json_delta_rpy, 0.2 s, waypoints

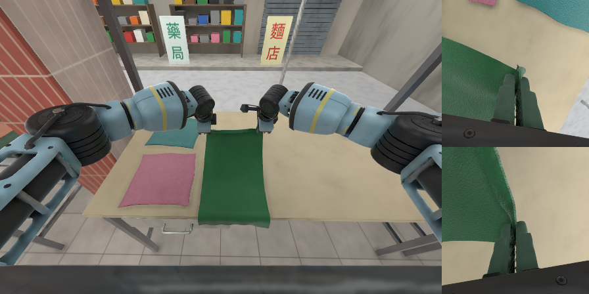R 675 -169 984, 44 -1 -90, 90 -2 44, 4. L 671 61 980, 43 -1 -90, 90 -1 43, 4. Base. Head 0 45. Camera 148 0 1398, 71 0 -71, 0 -100 0

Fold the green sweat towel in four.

{"right": {"position": {"x": 22.4, "y": -1.0, "z": -8.7}, "rotation": {"roll": -0.1, "pitch": -3.6, "yaw": 0.0}, "grip": 0.00}, "left": {"position": {"x": 22.7, "y": -0.5, "z": -9.8}, "rotation": {"roll": 0.0, "pitch": -3.4, "yaw": 0.0}, "grip": 0.01}, "base": {"forward": 0.0, "left": -0.1, "turn_left": 0.0}, "head": {"pan": 0.0, "tilt": 0.1}}
